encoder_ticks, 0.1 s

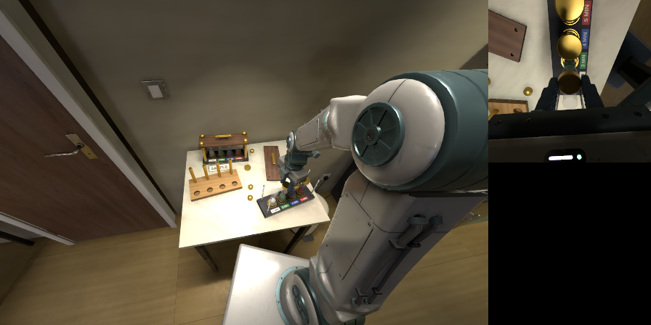R joints -25 9 -13 130 3 42 61, 405 81 144, -1 0 -100, -77 -64 1, 35. Torso joints 503. Base. Head 13 48. Camera 1 167 693, 65 15 -74, 22 -98 0
1763,2148,1903,3523,2080,2528,2741,35,503,0,0,2048,2191,2593

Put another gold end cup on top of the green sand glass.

1765,2155,1904,3527,2082,2516,2739,31,503,0,0,2048,2191,2593
